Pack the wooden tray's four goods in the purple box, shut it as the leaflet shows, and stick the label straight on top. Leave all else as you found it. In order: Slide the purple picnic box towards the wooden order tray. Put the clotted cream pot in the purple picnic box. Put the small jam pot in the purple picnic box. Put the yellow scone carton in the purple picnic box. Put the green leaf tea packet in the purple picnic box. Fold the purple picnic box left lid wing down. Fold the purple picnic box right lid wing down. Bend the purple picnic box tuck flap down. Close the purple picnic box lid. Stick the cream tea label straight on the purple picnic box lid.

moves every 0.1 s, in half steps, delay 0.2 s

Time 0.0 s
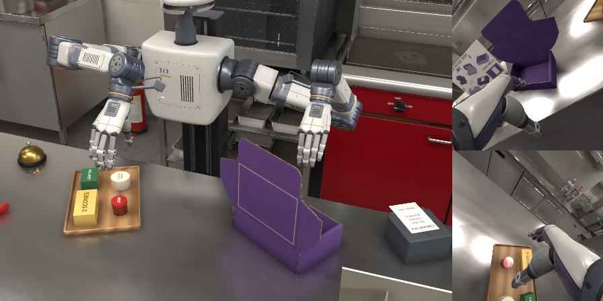C531 R437683541500600500467500405096t515488623i521606624m504606625r487607622l472604602e385645623 L561693563500600500532500595096t515512623i521394624m504394625r487393622l472396602e602700636

hold
R500496500 L500496500
R500488500e500488500 L500488500e500488500
R500476500e500474500 L500476500e500476500
R500464500e500462500 L500464500e500464502
R500454502e500456500 L500454500e500456500
R500444500e502450500 L500444500e501448496
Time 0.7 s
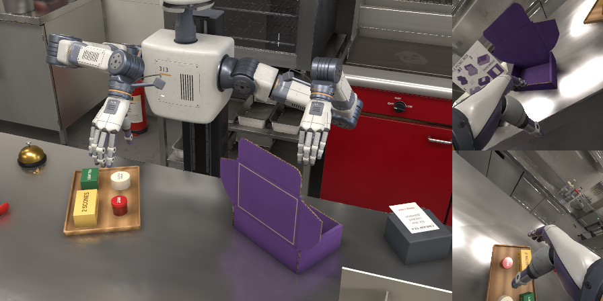C531 R437680541500600500467500405096t515488623i521606624m504606625r487607622l472604602e385641623 L561690563500600500532500595096t515512623i521394624m504394625r487393622l472396602e602696636

R500444500e502450500 L500444500e501448496
R502452500e502454500 L500452500e500452500
R500458500e500458500 L500458500e500456500
R500458500e500458500 L500458500e500458500
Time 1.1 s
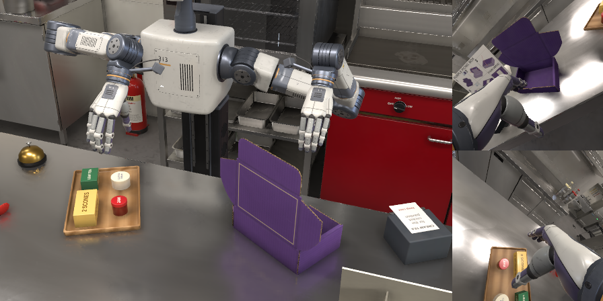C531 R437668541500600500467500405096t515488623i521606624m504606625r487607622l472604602e385631623 L561678563500600500532500595096t515512623i521394624m504394625r487393622l472396602e602685636

R500458500e500458500 L500458500e500458500
R500458500e500458500 L500458500e500458500
R500460500e500458500 L500460500e500460500
R500458500e500458500 L500458500e500458500
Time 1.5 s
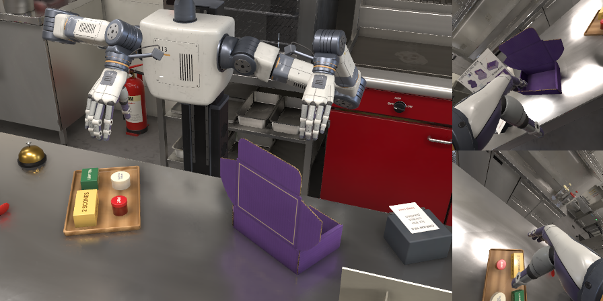C531 R437660541500600500467500405096t515488623i521606624m504606625r487607622l472604602e385622623 L561670563500600500532500595096t515512623i521394624m504394625r487393622l472396602e602677636

R500458500e500458500 L500458500e500458500
R500458500e500458500 L500458500e500458500
R500460500e500458500 L500460500e500460500
R500460500e500460500 L500460500e500460502
